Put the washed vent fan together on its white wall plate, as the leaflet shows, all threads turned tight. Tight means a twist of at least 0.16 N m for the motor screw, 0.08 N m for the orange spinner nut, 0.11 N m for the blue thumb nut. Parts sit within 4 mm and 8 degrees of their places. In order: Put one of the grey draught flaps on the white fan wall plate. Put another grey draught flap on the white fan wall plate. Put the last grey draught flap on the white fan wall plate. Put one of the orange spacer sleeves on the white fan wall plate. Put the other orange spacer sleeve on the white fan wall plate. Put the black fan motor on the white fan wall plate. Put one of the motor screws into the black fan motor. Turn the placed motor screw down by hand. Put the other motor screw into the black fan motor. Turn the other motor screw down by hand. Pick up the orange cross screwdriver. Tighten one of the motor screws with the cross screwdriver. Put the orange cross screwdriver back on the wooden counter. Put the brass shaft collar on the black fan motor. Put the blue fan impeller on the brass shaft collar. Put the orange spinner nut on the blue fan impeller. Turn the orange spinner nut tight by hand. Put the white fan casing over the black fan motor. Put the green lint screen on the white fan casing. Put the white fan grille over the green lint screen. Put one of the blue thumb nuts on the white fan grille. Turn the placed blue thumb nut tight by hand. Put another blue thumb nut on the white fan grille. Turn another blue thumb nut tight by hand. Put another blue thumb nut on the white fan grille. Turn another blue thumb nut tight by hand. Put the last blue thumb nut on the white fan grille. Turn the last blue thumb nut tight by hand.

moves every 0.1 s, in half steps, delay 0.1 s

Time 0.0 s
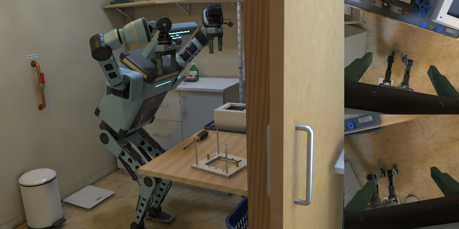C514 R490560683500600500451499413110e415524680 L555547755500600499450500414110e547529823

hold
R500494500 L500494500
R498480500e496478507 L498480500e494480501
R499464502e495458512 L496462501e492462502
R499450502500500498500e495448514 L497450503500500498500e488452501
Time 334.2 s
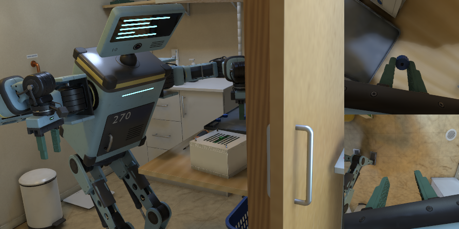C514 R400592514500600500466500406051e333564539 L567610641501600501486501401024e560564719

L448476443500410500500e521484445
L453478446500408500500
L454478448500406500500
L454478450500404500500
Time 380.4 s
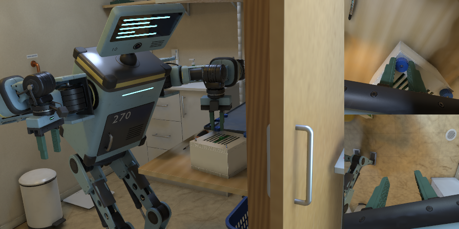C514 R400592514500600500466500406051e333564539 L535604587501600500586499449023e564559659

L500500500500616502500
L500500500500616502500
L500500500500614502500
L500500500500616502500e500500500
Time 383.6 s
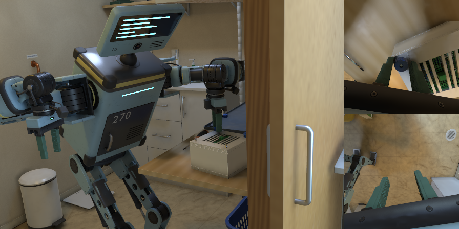C514 R400592514500600500466500406051e333564539 L535604587500600500538500407032e564560658

L500500500500384498500
L500500500500384498500
L500500500500384500500
L500500500500384500500e498488500
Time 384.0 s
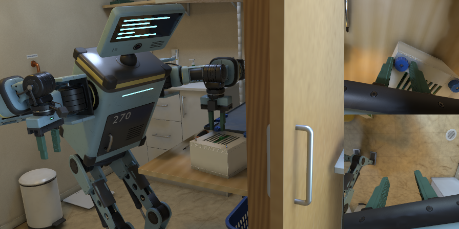C514 R400592514500600500466500406051e333564539 L535604587500600500595500468032e564559659

Re499494502 L500500500500384500500
L500500500500384498500
L500504502502384500500e500494500
L500496500500384498500
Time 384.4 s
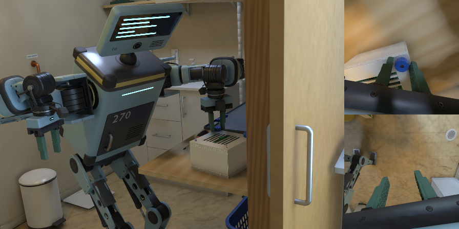C514 R400592514500600500466500406051e333564539 L535604587500600500591500541032e564558659

L500500500500384500500
L500500500500390500468
L500500500500426500500
L500500500500472500500
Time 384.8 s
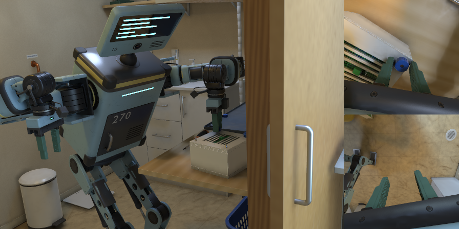C514 R400592514500600500466500406051e333564539 L535604587500600500530500595030e564556659

hold
L500500500500506500500
L500500500500544500500e500498500
L500500500500588500500
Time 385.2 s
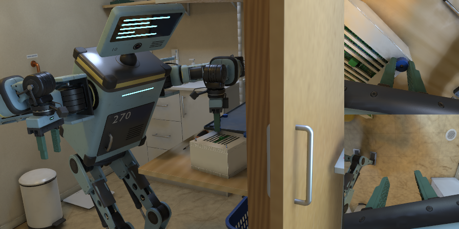C514 R400592514500600500466500406051e333564539 L535604587500600500519500598022e564556659

L500500500500610500500
L500500500500614500500
L500500500500616500500e500502500
L500500500500616502500
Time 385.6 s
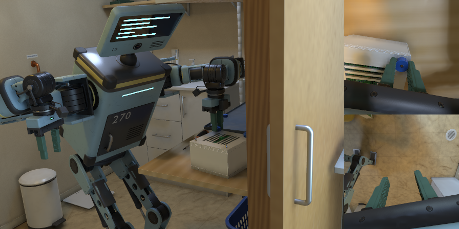C514 R400592514500600500466500406051e333564539 L535604587500600500586500551022e564557659

L500500500500616502500
L500500500500614502500
L500500500500616502500
L500500500500616502500e500502500
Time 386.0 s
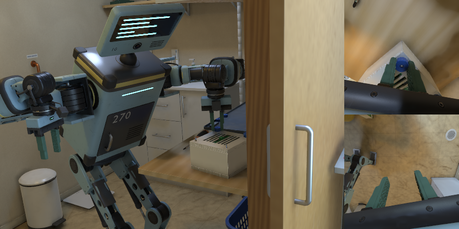C514 R400592514500600500466500406051e333564539 L535604587501600500598499479022e564558659

L500500500500616502500
L500500500502614501500
L500500500502616501500
L500500500502616501500
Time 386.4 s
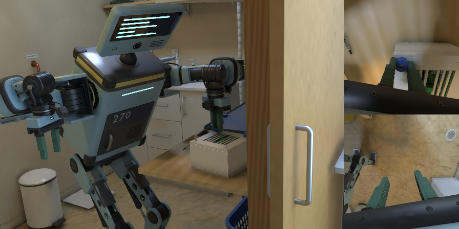C514 R400592514500600500466500406051e333563539 L535604587501600499538499408022e564560659

L500500500502616501500
L500500500502616501500e500500498
L500500498502616501500
L500500498502614501500
